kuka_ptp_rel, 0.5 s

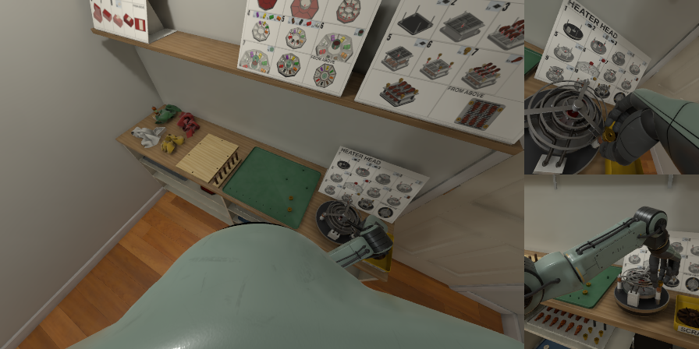R joints 72 4 108 8 -75 -13, 286 -470 1011, 0 -1 -100, 53 -85 0, 31, tips 20 31 149, 31 81 150, 8 81 150, -14 48 80. Torso joints 839. Base. Camera 101 -7 1807, 56 -5 -83, -10 -100 0

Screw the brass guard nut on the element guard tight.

PTP_REL {A1 7.14, A2 8.43, A3 -10.80, A4 21.81, A5 -14.07, A6 -40.61}
GRIP(31.1)
